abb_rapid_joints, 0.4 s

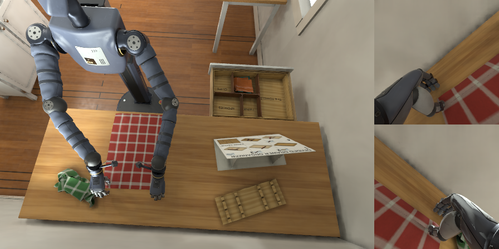R joints 73 -9 -94 32 40 -43 62, 745 60 178, 17 1 -99, 98 7 17, 35, tips 15 22 125, 21 72 126, 4 72 125, -12 72 122, -28 74 109. L joints 50 32 -39 56 44 -44 6, 745 333 177, 17 -1 -98, -98 7 -17, 34, tips 15 -22 124, 21 -71 125, 4 -71 125, -13 -72 122, -27 -74 109. Torso joints 748. Base. Camera 681 488 1202, -30 0 -95, -5 100 1
T_ROB_R: MoveAbsJ [72.7,-9.1,-94.2,32.0,40.2,-43.3,61.9], vmax, fine, tool0;
T_ROB_R: g_MoveTo 34.8;
T_ROB_R: Set_thumb [14.9,21.8,124.5];
T_ROB_R: Set_index [21.2,71.5,125.8];
T_ROB_R: Set_middle [3.9,71.7,125.4];
T_ROB_R: Set_ring [-12.5,71.9,121.8];
T_ROB_R: Set_little [-27.6,73.8,109.3];
T_ROB_L: MoveAbsJ [50.2,31.8,-39.3,55.7,43.7,-43.6,6.2], vmax, fine, tool0;
T_ROB_L: g_MoveTo 34.3;
T_ROB_L: Set_thumb [15.0,-22.0,124.2];
T_ROB_L: Set_index [20.8,-71.4,125.3];
T_ROB_L: Set_middle [3.8,-71.3,125.3];
T_ROB_L: Set_ring [-12.5,-71.5,121.6];
T_ROB_L: Set_little [-27.2,-74.1,109.4];
Set_torso [748.1];
Set_base [0.0,0.0,0.0];

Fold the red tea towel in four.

T_ROB_R: MoveAbsJ [75.1,-6.8,-92.8,37.3,40.5,-46.9,61.9], vmax, fine, tool0;
T_ROB_R: Set_thumb [14.8,21.7,124.5];
T_ROB_R: Set_index [21.1,71.9,125.8];
T_ROB_R: Set_middle [4.4,71.5,125.9];
T_ROB_R: Set_ring [-12.4,72.0,121.8];
T_ROB_R: Set_little [-28.0,73.9,109.6];
T_ROB_L: MoveAbsJ [51.7,33.0,-38.8,58.7,43.6,-47.3,7.3], vmax, fine, tool0;
T_ROB_L: g_MoveTo 34.9;
T_ROB_L: Set_thumb [15.3,-21.8,124.5];
T_ROB_L: Set_index [20.8,-72.3,125.2];
T_ROB_L: Set_middle [3.8,-71.9,125.1];
T_ROB_L: Set_ring [-12.4,-71.4,121.5];
T_ROB_L: Set_little [-28.1,-73.8,108.9];
Set_base [0.3,0.0,0.0];
